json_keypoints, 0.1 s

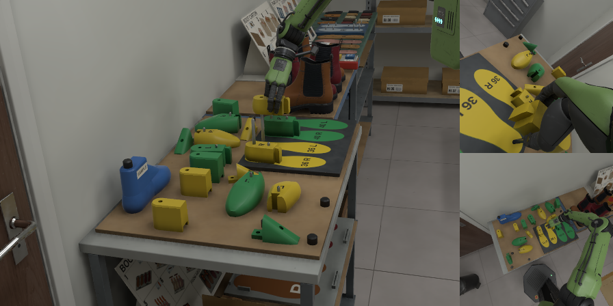R 359 -531 161, 18 -10 -98, 47 88 0, 45, tips 15 17 124, 24 76 125, 6 77 125, -10 43 56. Base. Camera 722 1074 746, -12 -91 -41, -98 16 -7
{"arm": {"points": [336.9, -518.6, 277.8, 343.7, -559.4, 160.6, 374.0, -502.0, 160.4], "thumb": [15.1, 16.5, 124.3], "index": [23.9, 76.1, 125.1], "middle": [6.3, 76.8, 125.2], "ring": [-10.0, 42.9, 55.7]}, "base": [0.0, 0.0, 0.000]}

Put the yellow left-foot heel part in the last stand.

{"arm": {"points": [336.2, -518.2, 253.2, 346.7, -552.3, 135.9, 369.9, -508.1, 135.8], "thumb": [20.0, 63.6, 105.2], "index": [21.4, 51.3, 118.2], "middle": [5.0, 51.8, 116.1], "ring": [-10.0, 42.5, 56.0]}}
